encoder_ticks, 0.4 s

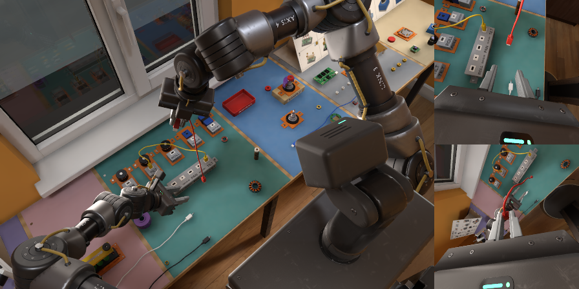R joints 136 6 -97 97 -69 27 53, 488 25 513, 29 20 -93, -63 -69 -35, 13. L joints 87 31 -123 98 -15 12 -112, 514 66 125, 0 -71 -70, -100 0 0, 40. Torso joints 758. Base. Camera 32 243 1130, 46 -33 -83, -64 -77 -5
3598,2111,942,3154,1262,2353,2647,13,3042,2402,650,3166,1877,2183,771,40,758,0,0,2048

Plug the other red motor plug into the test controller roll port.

3598,2111,942,3154,1262,2353,2647,0,3042,2402,650,3167,1877,2183,771,40,758,0,0,2048
